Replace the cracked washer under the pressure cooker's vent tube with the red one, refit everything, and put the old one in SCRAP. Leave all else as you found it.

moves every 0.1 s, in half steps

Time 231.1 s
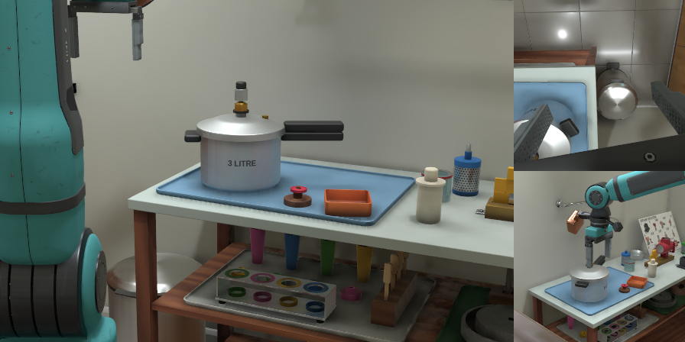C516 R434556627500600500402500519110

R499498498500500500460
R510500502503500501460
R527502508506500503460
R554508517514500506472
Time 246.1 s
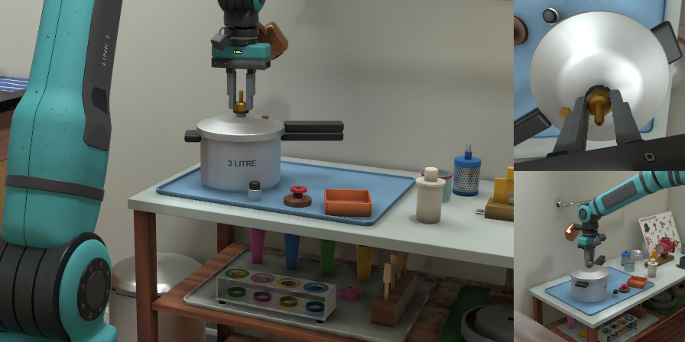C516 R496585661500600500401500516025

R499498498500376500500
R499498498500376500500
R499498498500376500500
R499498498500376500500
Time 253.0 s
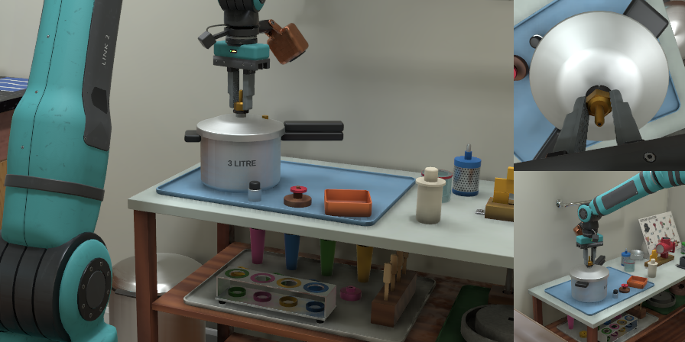C516 R496585661500600500416500555025

R500494500499376498500
R500494500499374498500
R500494500499376498500
R500494500499376498500
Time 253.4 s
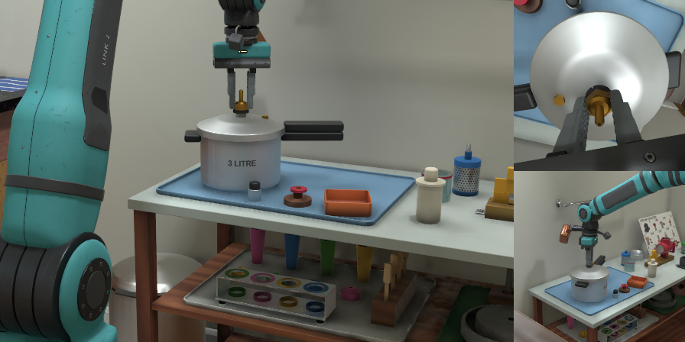C516 R496585661500600500402500478025

R500494500499376498500
R500494500499374498500
R500494500500374500500
R500494500500374500500
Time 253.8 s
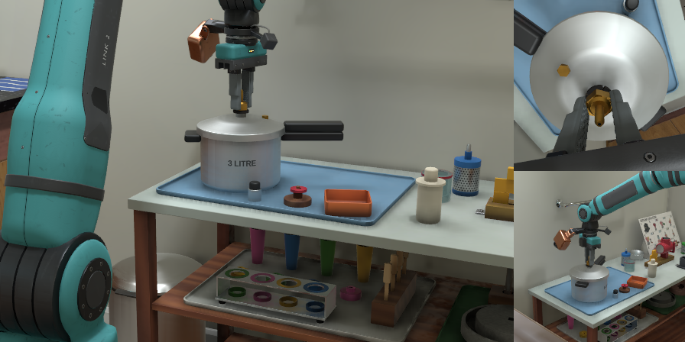C516 R496585661500600500449500414025

R500494500500376500500
R498494501500376500500
R498494501500376500500
R497494499500374500500
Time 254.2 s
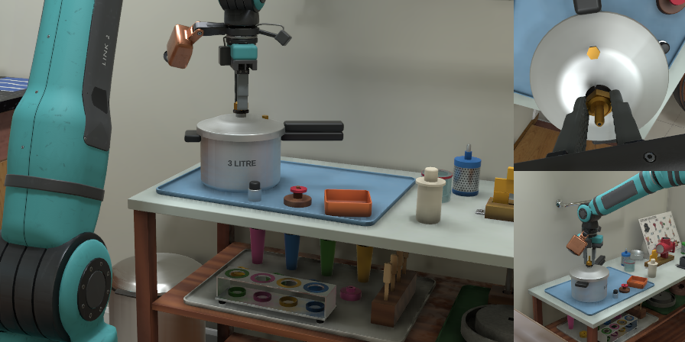C516 R496585661500600500526500403025

R497494499500374500500
R499494498500382500500
R500494500500420500500
hold
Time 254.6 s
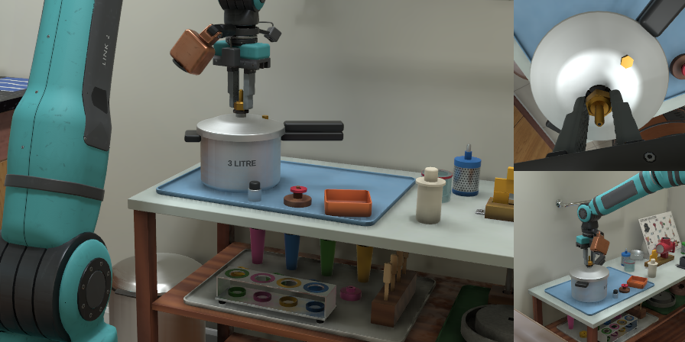C516 R496585661500600500583500445025

hold
hold
R499498498500500500500
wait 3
R499498498500500500511
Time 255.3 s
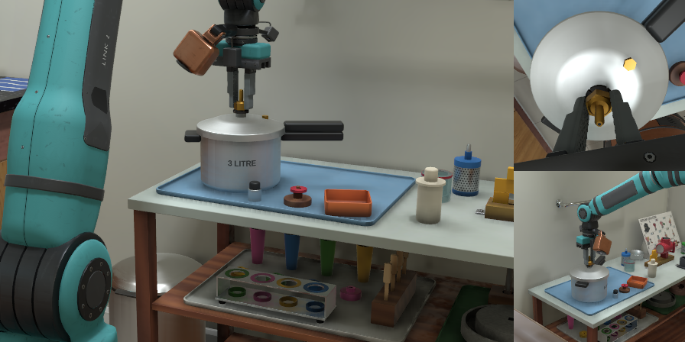C516 R496585661500600500586500448025

hold
hold
hold
R499496498500504500500
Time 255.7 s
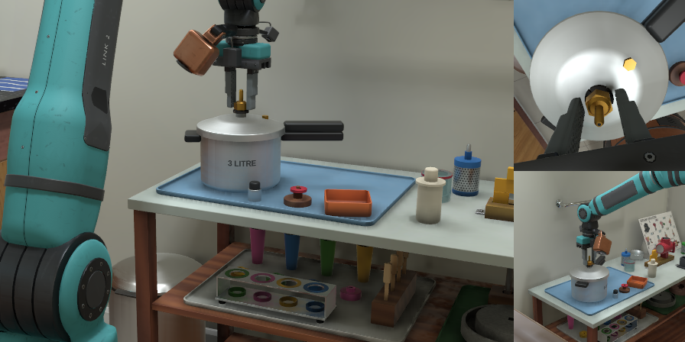C516 R496585661500600500586500448036

R499496498500538500500
R500494500502580499500
R500496500502612499500
R497496499502622499500
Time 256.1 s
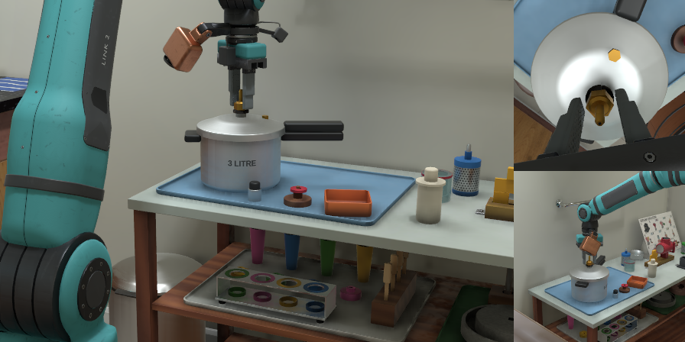C516 R496584661500600500549500413036

R499498498500626500500
R499498498500626500500
R499498498500626500500
R499496498502624499500
